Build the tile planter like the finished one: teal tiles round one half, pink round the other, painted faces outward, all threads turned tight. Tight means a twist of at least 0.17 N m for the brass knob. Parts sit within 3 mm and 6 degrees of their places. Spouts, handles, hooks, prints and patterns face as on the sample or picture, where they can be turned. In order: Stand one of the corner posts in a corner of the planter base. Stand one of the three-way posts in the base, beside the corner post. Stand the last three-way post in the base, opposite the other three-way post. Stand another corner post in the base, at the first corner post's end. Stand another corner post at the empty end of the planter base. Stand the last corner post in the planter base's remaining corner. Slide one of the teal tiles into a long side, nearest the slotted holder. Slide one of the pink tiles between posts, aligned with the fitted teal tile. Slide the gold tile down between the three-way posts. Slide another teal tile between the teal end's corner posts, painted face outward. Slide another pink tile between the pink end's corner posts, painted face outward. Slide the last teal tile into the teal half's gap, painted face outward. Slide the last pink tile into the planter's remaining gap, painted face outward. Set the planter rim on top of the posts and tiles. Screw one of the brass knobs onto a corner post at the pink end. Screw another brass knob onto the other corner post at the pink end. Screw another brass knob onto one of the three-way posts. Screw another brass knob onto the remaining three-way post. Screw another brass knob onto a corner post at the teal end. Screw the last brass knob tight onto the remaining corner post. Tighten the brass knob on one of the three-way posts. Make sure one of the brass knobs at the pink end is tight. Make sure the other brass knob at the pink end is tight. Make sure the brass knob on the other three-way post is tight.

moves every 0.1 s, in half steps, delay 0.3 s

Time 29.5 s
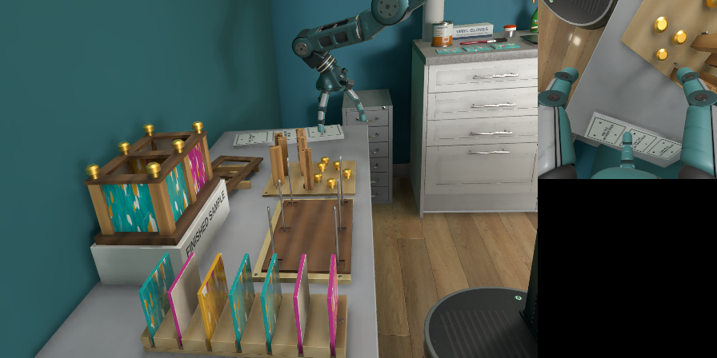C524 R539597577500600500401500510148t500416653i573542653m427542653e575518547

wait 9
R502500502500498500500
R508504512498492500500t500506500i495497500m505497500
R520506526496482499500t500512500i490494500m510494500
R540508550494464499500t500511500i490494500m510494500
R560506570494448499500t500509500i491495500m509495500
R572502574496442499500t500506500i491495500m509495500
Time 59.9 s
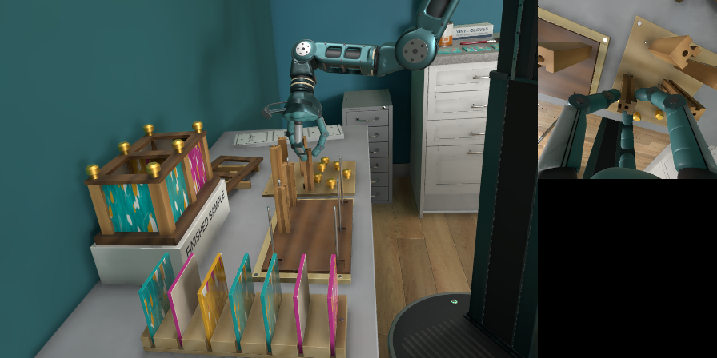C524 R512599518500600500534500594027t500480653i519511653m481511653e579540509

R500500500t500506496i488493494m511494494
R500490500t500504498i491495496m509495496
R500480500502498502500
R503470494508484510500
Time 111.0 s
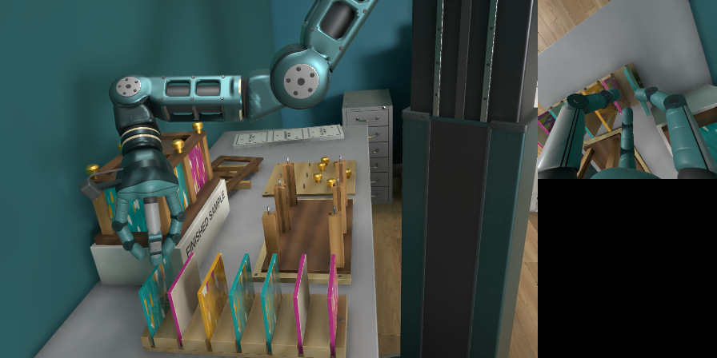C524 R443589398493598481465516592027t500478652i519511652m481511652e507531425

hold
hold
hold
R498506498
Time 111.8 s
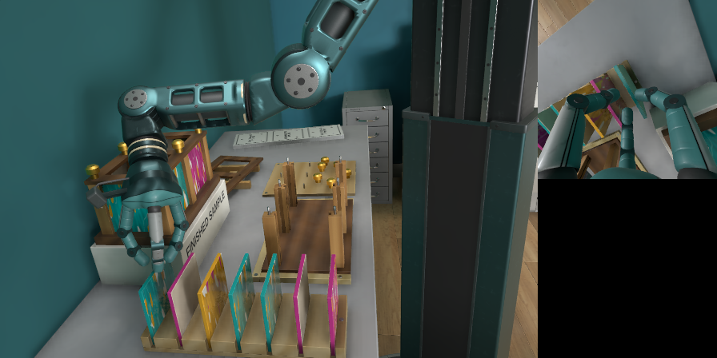C524 R443593400491598480467516593027t500478652i519511652m481511652e507532426

R500518500t500505500i496498500m504498500
R500510500500500500500t500505500i496498500m504498500
Rt500505500i496498500m504498500
Rt500505500i500500499m504498500
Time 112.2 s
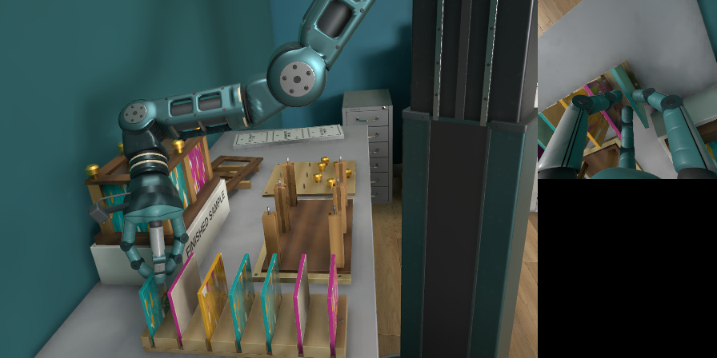C524 R442599399491598481467515593018t500484652i515509652m484509652e506531426

Rt500500499i500500499m504497500
Rm505497500
Rt500498500m505497500
Ri499500500m505497499
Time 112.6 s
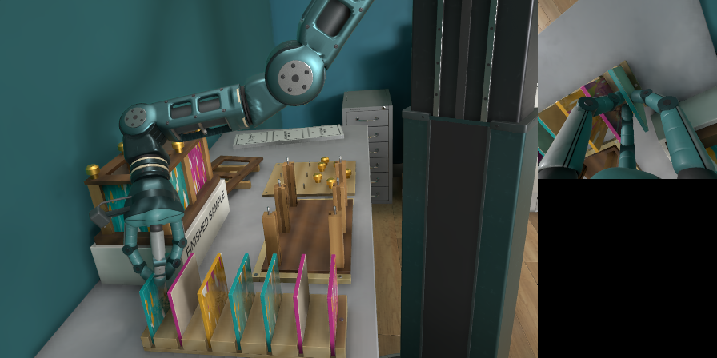C524 R442600399491598481467515593010t500488653i513508653m488507653e505530426

R500500500t500504498i494497497m506496496
Rt500512494i484491491m515491489
Rt500519489i475486483m523487481
Rt500517489i474485482m524486480
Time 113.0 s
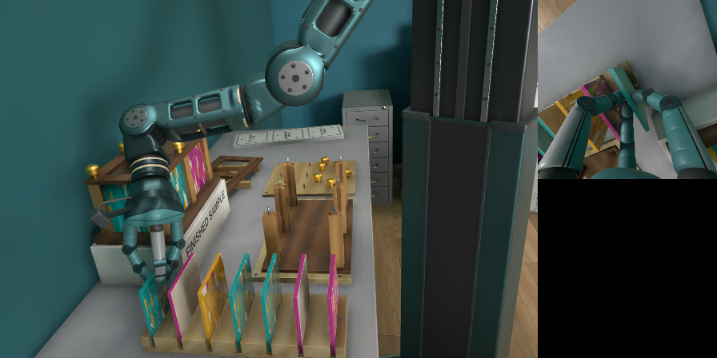C524 R442600399491598481467515593009t500487653i515508653m492504653e506530426

hold
hold
Rt500515491
R500496500
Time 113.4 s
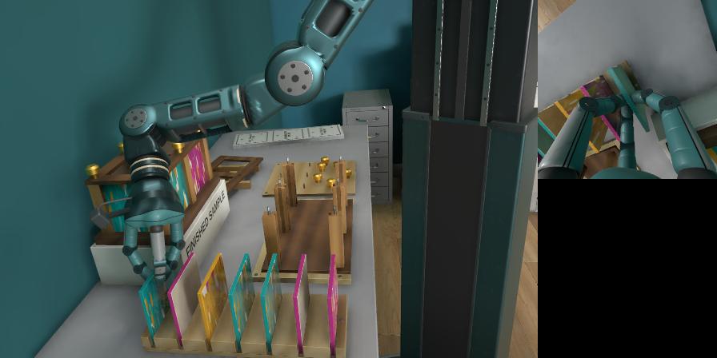C524 R442600399491598481467515593002t500493650i513507652m494503651e505530426

R500486500
R500470500
R500444500
R500418500
R500400500
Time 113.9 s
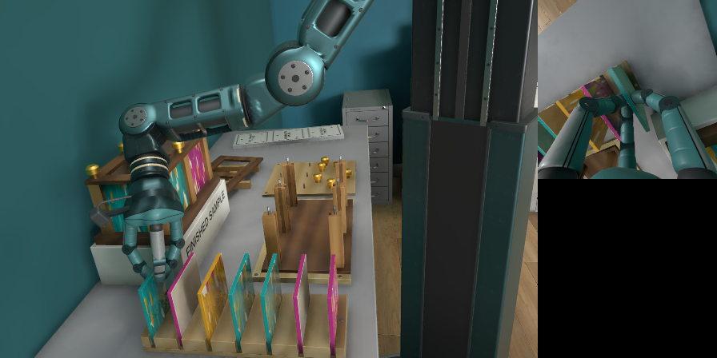C524 R442599399491598481467515593002t500493650i513507652m494503651e506530426

R502398500
R506414503502494511500
R511438506506486525500
R522470514511478541500
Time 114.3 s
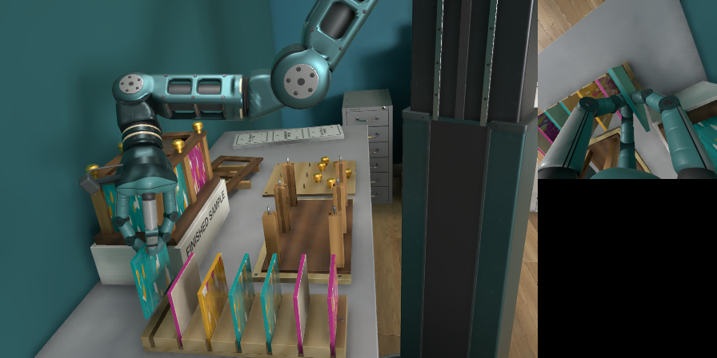C524 R442584399491598481467515593002t500493650i513507652m494503651e508532426

R531492520515470553500
R538508525518464556500
R540510528523460555500
R539512531528456550500
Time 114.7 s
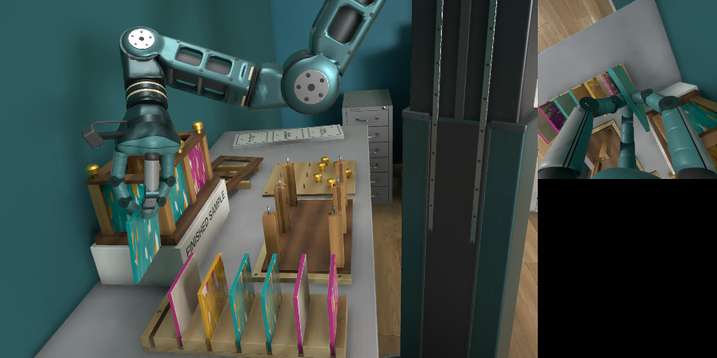C524 R444571401476596484457505590002t500493650i513507652m495503651e513535425

R539512531530454546500
R537510533534452539500
R537508533538450535500
R537504533543450530500
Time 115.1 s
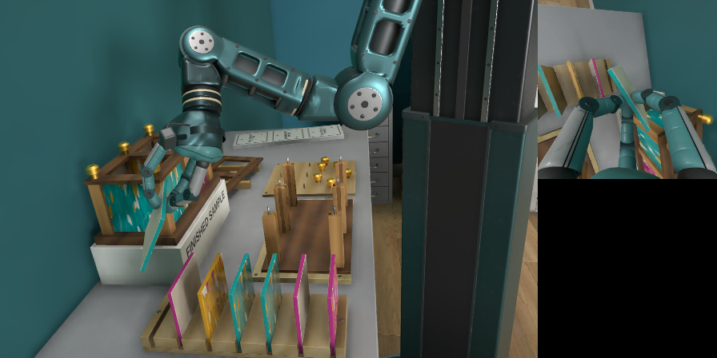C524 R451572407445582486438471573002t500493650i513507652m494503651e533544426

R538502535544450526500
R536500537545448522500
R534498537548448517500
R534494537548448513500
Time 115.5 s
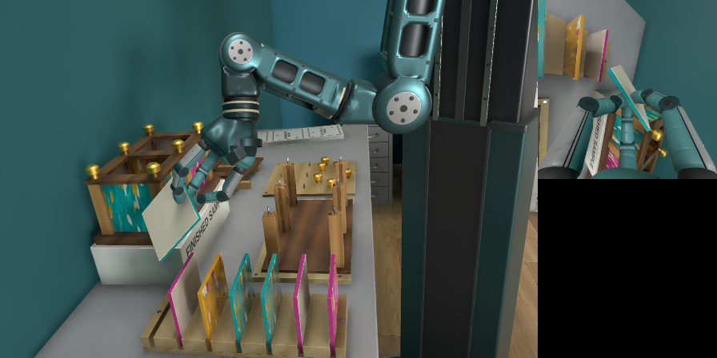C524 R458574413430570484430439538002t500493650i513507652m495503651e548546425

R534492537549448509500
R532490538548448503500
R530486536549446499500
R530484536547446496500
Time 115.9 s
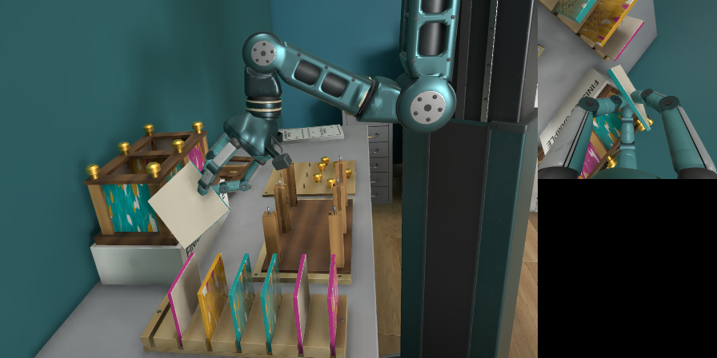C524 R466573421428567480434426489002t500493650i513507652m495503651e556547425

R532484536546446492500
R530482536545446488500
R528480536544446484500
R526478535542446479500
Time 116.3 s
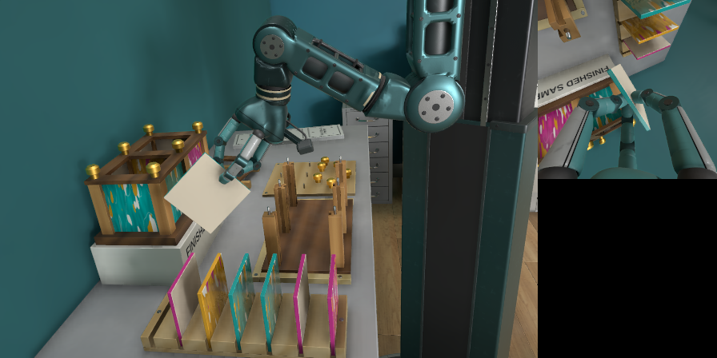C524 R472571429436574478448437442002t500493650i513507652m495503651e559547425

R526478533543446475500
R525478533541448473500
R525480531540448469500
R523482531537450464500
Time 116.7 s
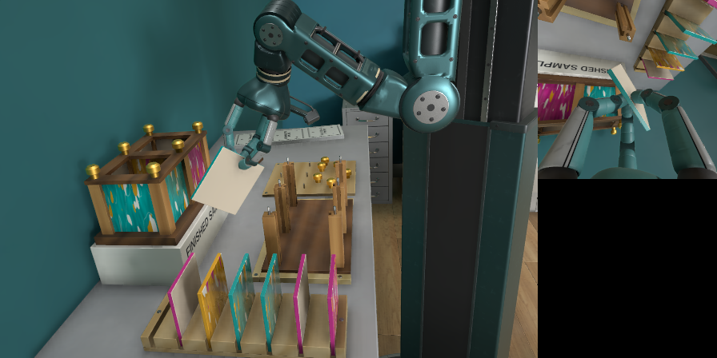C524 R479567437453586481472465410002t500493650i513507652m495503651e556547425

R523486529535452462500
R522496524534456457500
R521504520530462457500
R514510513520474467500
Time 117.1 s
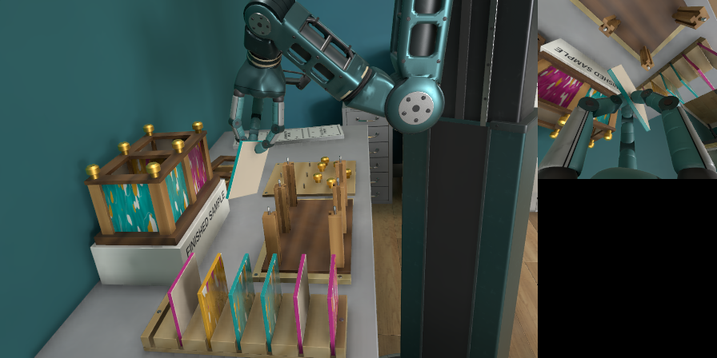C524 R485564444479598495504496400002t500493650i513507652m495503651e550547425

R507512505509488483500
R502508500503496494500
R502502500
hold
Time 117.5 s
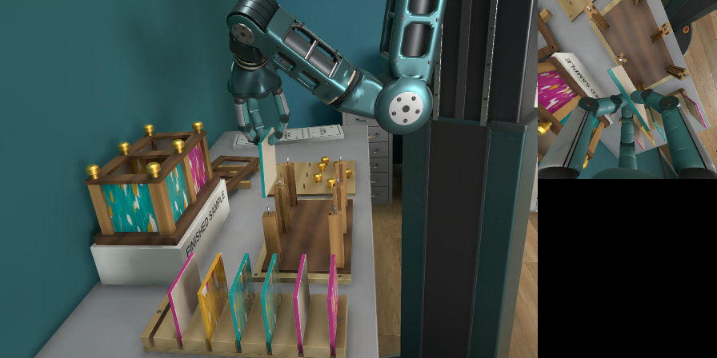C524 R489564449506599513531511406002t500493650i513507652m495503651e546546425

hold
hold
R500502500
R500506500
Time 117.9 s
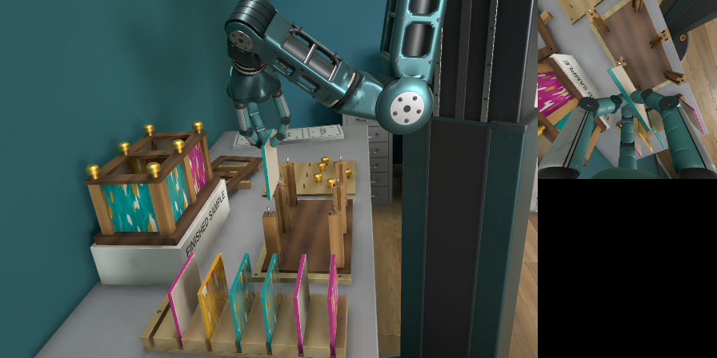C524 R490565449508599515533511406002t500493650i513507652m495503651e546546425

R500508500498502502500
R500508500
R502510500
R502510498498502500500
R500510498
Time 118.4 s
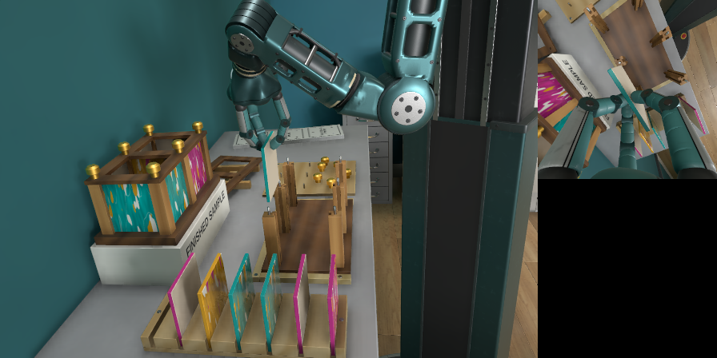C524 R490566449507599514532511406002t500493650i513507652m495503651e547546425

R500510500498502502500
R500510500
R500508500
R500506500
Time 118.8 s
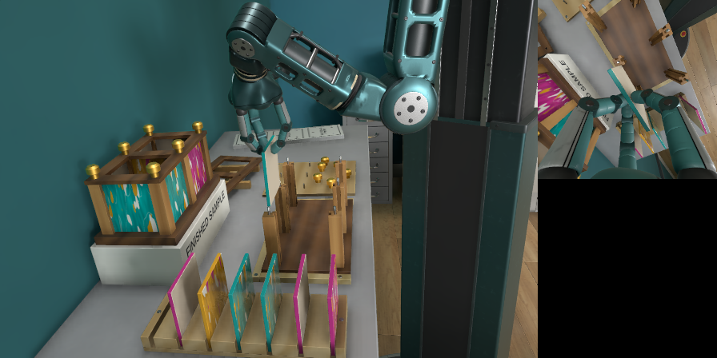C524 R490569449507599512531510406002t500493650i513507652m495503651e548546425

R500506500
R500504500
R502502502
R501500504
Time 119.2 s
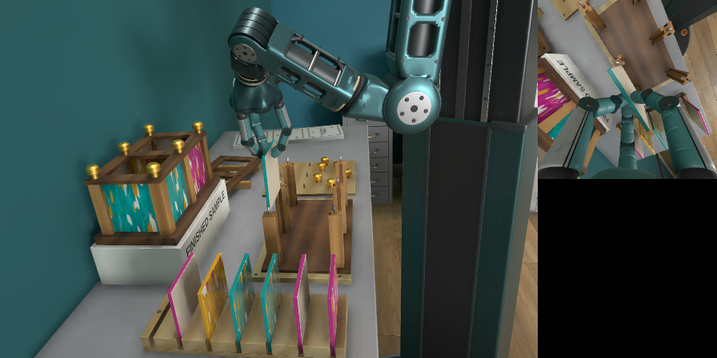C524 R490570449507599512531509405002t500493650i513507652m495503651e549546425

R501500504
R501502504
R502504502
R500506500
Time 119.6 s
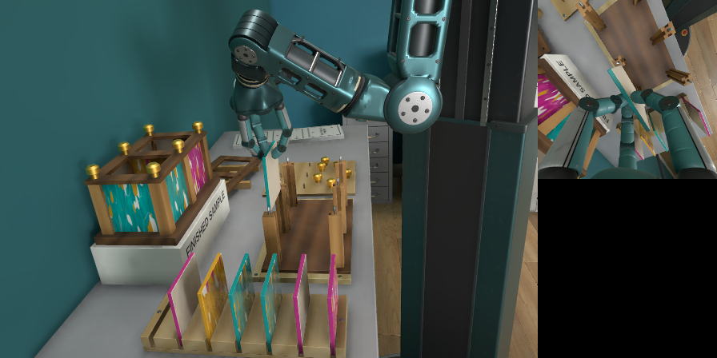C524 R490571450507599512531509405002t500493650i513507652m495503651e550547425

R498508498502500500500
R499508496
R500504498502500498500
hold
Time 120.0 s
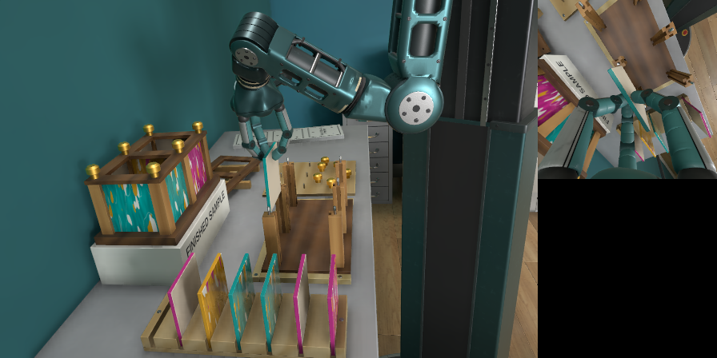C524 R490572450507599512531509405002t500493650i513507652m495503651e550547425

R500498500
hold
R500500498
R499506496504500501500
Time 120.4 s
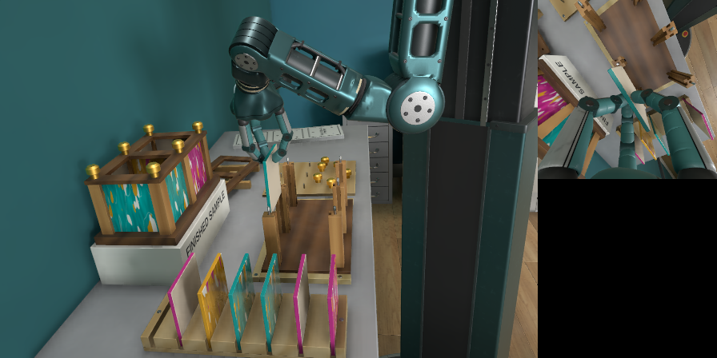C524 R490573449507599513531510405002t500493650i513507652m495503651e551547425

R499516494506500499500
R499522494506500499500
R499532494
R501548496
R500560500
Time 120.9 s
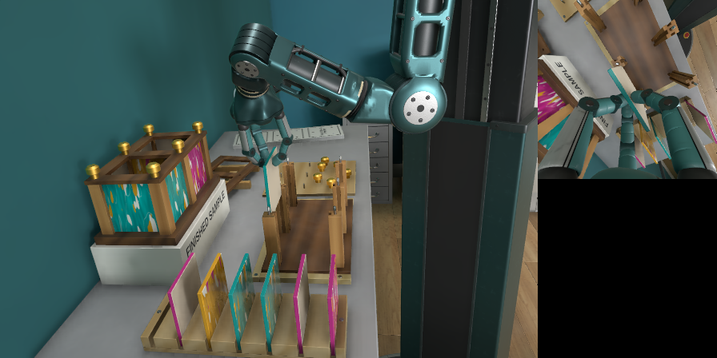C524 R490575449508598516531513406002t500493650i513507652m495503651e551547425

R500564500
R500560500
R500554500
R500544500
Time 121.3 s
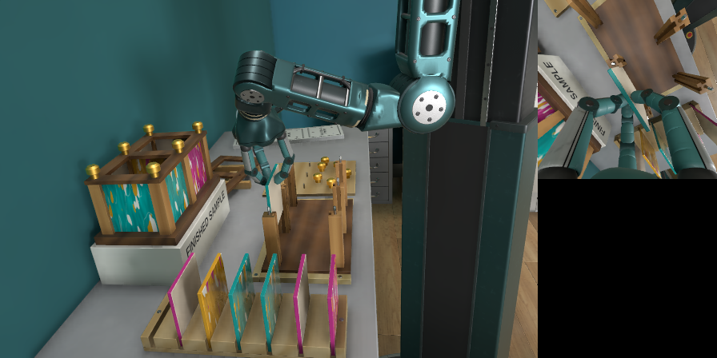C524 R490586448508598517531514406002t500493650i513507652m495503651e554547425

R500530500
R500518500t500513492i477487484m521488483
R500510500t500504497i486492492m510494492
R500506500t500492501i499500499m495503499
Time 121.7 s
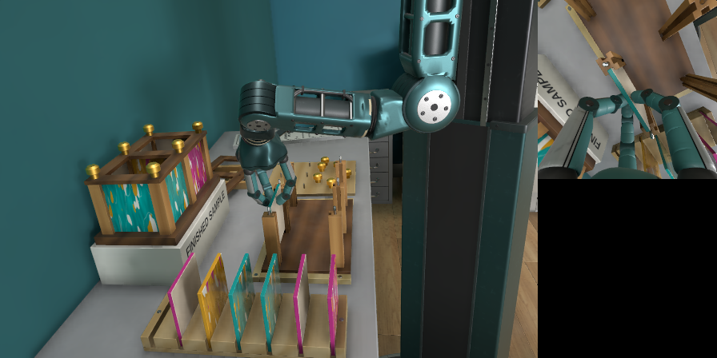C524 R490596448508598517531514406002t500493650i513507652m495503651e556547425

Rt500487503i505503501m488507501
Rt500486503i505503501m487507502
Ri505503501m488507502
Rt500498501i502501501m496502501
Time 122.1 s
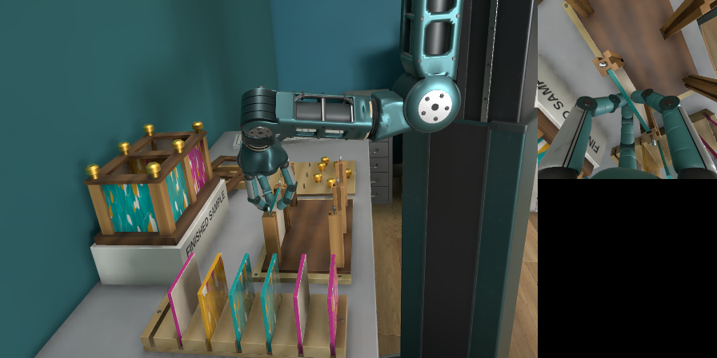C524 R490598448508598517531514406007t500489650i513508652m492504650e557547425

R500494500t500501500
R502482500i499500500m502499500
R499466496
R492448488498500500500
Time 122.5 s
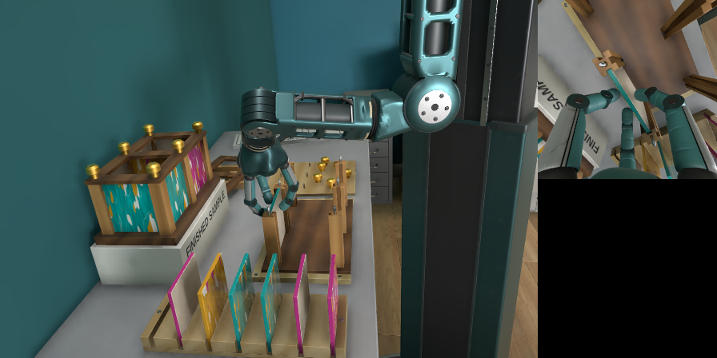C524 R490599448508598517531514406027t500479653i518511653m481511653e557547425

R475444471494500501500t500498500i501501500m499501500
R457460447486500501500
R442478428483498503500
R437490420481496505500
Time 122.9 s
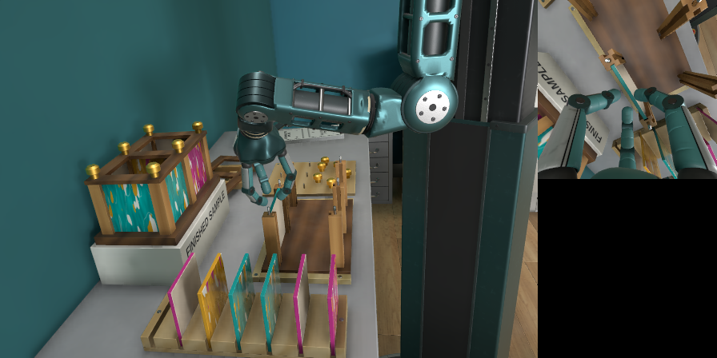C524 R489590447507598516531513406024t500480652i518510653m482510652e555547425

R435494419481496505500
R437498420483498503500
R437500420483498503500
R437502420483498503500
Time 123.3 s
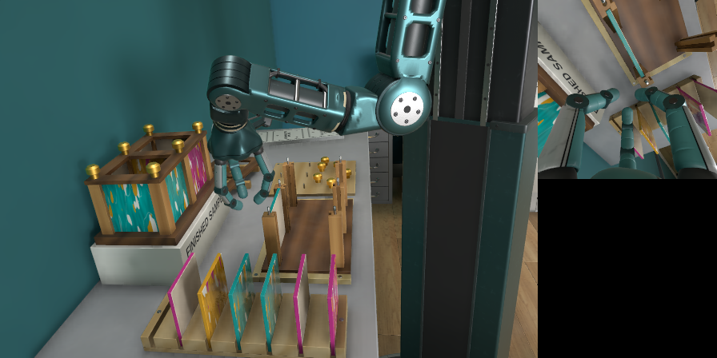C524 R477586432505600504532503405028t500478653i519511653m481511653e545546423

R437504421481500503500
R439506420481500503500
R443512425481500503500
R449522434483500503500
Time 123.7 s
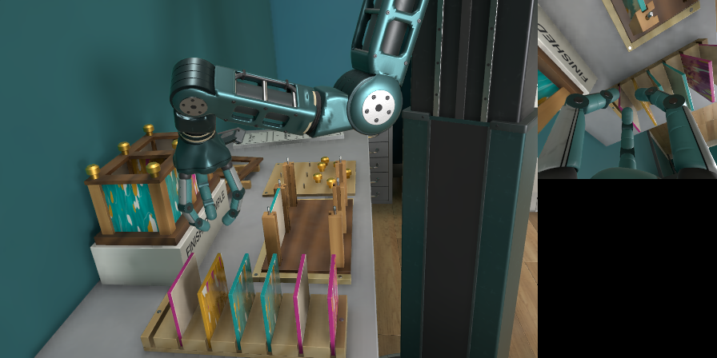C524 R464586415503600493534492406028t500478653i519511653m481511653e532543419

R463526455487500502500
R482524476
R495518493498500502500
hold
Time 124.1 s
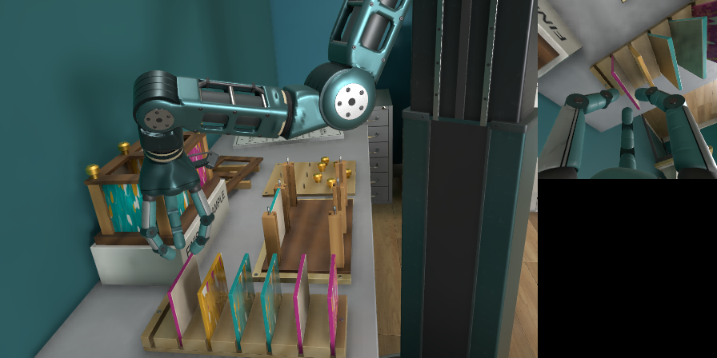C524 R452590400502598481534481408028t500478653i519511653m481511653e521538414

hold
hold
hold
hold
